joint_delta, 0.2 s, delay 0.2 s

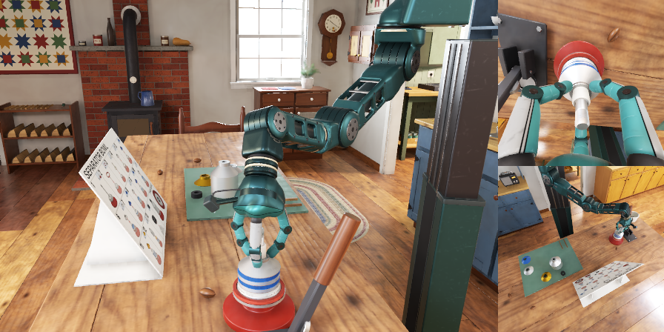R joints -57 60 47 20 -75 147, 389 545 135, 0 -4 -100, 1 -100 4, 32, tips 0 -24 152, 21 12 151, -21 12 151. Torso joints 780. Base. Camera 299 1207 525, 16 -94 -31, -99 -17 0

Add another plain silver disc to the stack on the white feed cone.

R500499502500500500498t500500500i500501500m500501500 B500500500
